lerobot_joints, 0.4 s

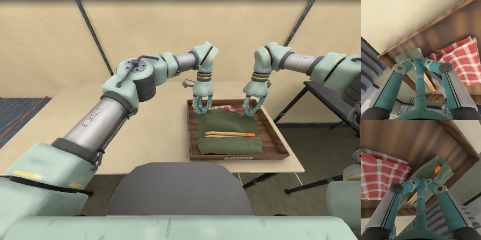R joints 102 43 -110 77 -110 118 -8, 506 -329 110, -30 0 -95, -95 0 30, 0, tips 0 -9 148, 5 3 149, -8 5 148. L joints 95 -11 -98 45 -107 118 16, 512 -100 111, -28 0 -96, 96 0 -28, 0, tips 0 11 148, 7 -5 149, -4 -4 147. Torso joints 282. Base. Head 0 50. Camera 104 -3 532, 64 0 -77, 0 -100 0
{"right_j1.pos": 102.4, "right_j2.pos": 43.3, "right_j3.pos": -109.9, "right_j4.pos": 77.5, "right_j5.pos": -109.5, "right_j6.pos": 117.7, "right_j7.pos": -8.1, "right_grip.pos": 0, "right_thumb_x.pos": 0.0, "right_thumb_y.pos": -9.1, "right_thumb_z.pos": 147.8, "right_index_x.pos": 4.8, "right_index_y.pos": 3.1, "right_index_z.pos": 149.1, "right_middle_x.pos": -7.9, "right_middle_y.pos": 4.9, "right_middle_z.pos": 148.4, "left_j1.pos": 94.5, "left_j2.pos": -11.5, "left_j3.pos": -97.7, "left_j4.pos": 44.8, "left_j5.pos": -107.5, "left_j6.pos": 118.1, "left_j7.pos": 16.3, "left_grip.pos": 0, "left_thumb_x.pos": 0.0, "left_thumb_y.pos": 10.5, "left_thumb_z.pos": 148.3, "left_index_x.pos": 6.5, "left_index_y.pos": -4.6, "left_index_z.pos": 148.7, "left_middle_x.pos": -4.2, "left_middle_y.pos": -4.4, "left_middle_z.pos": 147.2, "t1.pos": 281.6, "forward.pos": 0.0, "left.pos": 0.0, "turn_left.pos": 0.0, "pan.pos": -0.1, "tilt.pos": 49.9}

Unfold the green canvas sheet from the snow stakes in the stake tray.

{"right_j1.pos": 100.7, "right_j2.pos": 39.8, "right_j3.pos": -110.9, "right_j4.pos": 70.3, "right_j5.pos": -108.9, "right_j6.pos": 117.8, "right_j7.pos": -12.1, "right_grip.pos": 5, "right_thumb_x.pos": 0.0, "right_thumb_y.pos": 5.4, "right_thumb_z.pos": 140.3, "right_index_x.pos": -14.3, "right_index_y.pos": -8.5, "right_index_z.pos": 136.0, "right_middle_x.pos": 10.4, "right_middle_y.pos": -5.8, "right_middle_z.pos": 137.1, "left_j1.pos": 93.2, "left_j2.pos": -19.4, "left_j3.pos": -103.6, "left_j4.pos": 23.5, "left_j5.pos": -106.9, "left_j6.pos": 124.5, "left_j7.pos": -0.6, "left_grip.pos": 4, "left_thumb_x.pos": 0.0, "left_thumb_y.pos": -5.9, "left_thumb_z.pos": 139.5, "left_index_x.pos": -12.3, "left_index_y.pos": 7.5, "left_index_z.pos": 135.9, "left_middle_x.pos": 10.1, "left_middle_y.pos": 5.8, "left_middle_z.pos": 136.3, "t1.pos": 281.6, "forward.pos": 0.0, "left.pos": 0.1, "turn_left.pos": 0.0, "pan.pos": -0.1, "tilt.pos": 49.9}
